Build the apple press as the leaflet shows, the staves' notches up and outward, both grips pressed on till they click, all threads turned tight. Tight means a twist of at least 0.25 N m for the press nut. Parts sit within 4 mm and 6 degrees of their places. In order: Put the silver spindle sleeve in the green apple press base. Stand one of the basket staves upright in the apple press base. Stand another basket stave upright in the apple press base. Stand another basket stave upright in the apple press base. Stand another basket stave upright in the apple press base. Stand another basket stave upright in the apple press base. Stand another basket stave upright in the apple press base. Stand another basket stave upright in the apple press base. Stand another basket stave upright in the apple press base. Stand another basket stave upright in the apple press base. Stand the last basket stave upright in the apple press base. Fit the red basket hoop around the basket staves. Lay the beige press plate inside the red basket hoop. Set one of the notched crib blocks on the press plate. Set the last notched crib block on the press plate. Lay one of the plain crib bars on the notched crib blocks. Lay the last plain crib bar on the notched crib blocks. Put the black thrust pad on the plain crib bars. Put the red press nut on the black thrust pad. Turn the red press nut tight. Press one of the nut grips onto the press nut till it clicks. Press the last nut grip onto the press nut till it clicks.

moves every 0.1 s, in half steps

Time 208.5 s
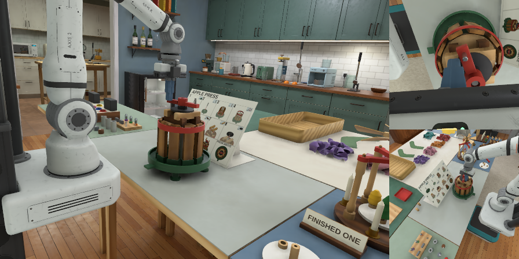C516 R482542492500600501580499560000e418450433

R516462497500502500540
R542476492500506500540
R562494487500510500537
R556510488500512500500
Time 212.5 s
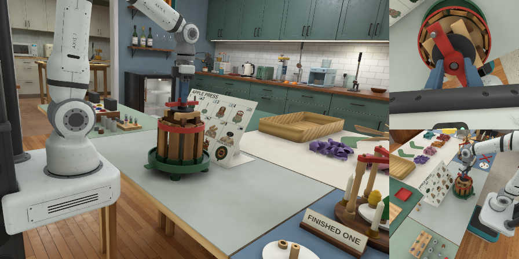C516 R495543489500600501520500402033e424450438

R502498498500602500500
R502498498500602500500
R502498498500600500500
R502498498500584500500
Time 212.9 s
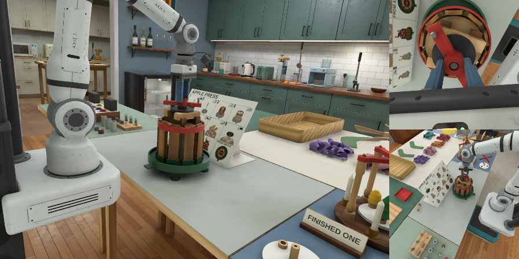C516 R495543489501600501449501414033e424450438

R502498498500566500500
R502498498500554500500
R502498498500548500500
R502498498500542502500
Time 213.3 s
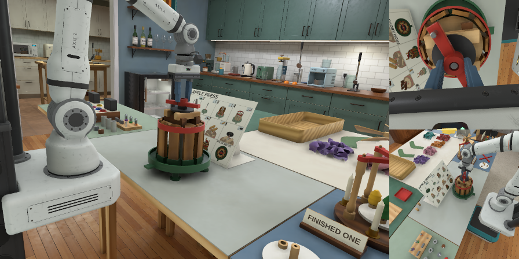C516 R495543489501600501420501440033e424450438

R502498498500538502500
R502498498500534500500
R502498498500530500500
R502498498500524500500
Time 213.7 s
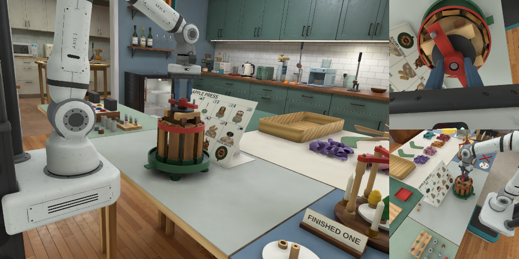C516 R495543489501600501408501461033e424450438

R502498498500520500500
R502498498500516500500
R500500500500496500500
R500500500500490500500
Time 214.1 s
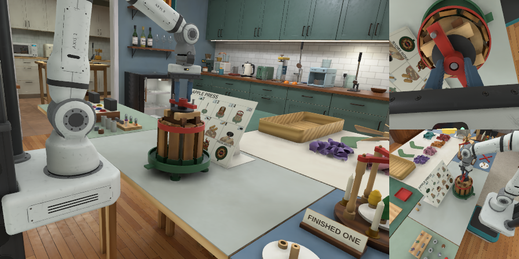C516 R495544489501600501406501465033e424450438

hold
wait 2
R500500500500504500500
R500500500500508500500
R500500500500508500500
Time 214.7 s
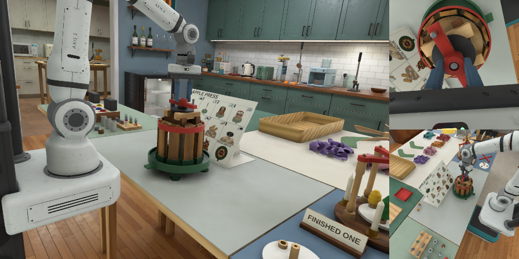C516 R495544489501600501406501466033e424450438

hold
hold
hold
R500500500500504500510
R500500500500504500509
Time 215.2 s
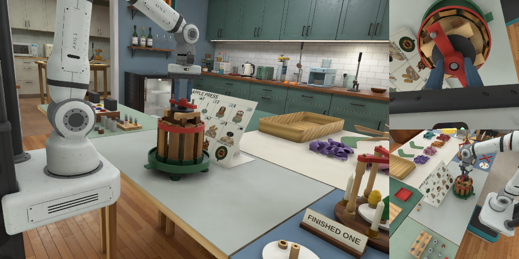C516 R495544489501600501406501467035e424450438

hold
hold
R500496498
R500480500
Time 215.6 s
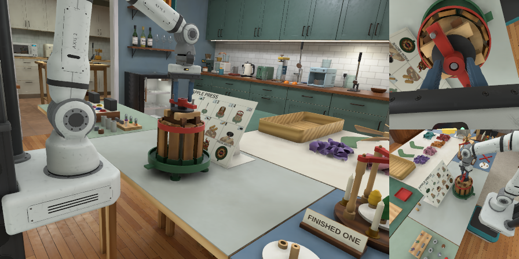C516 R495543489501600501405501468042e424450438

R500464502
R500454510500496500500
R501456522500488498500
R502470554498474496500
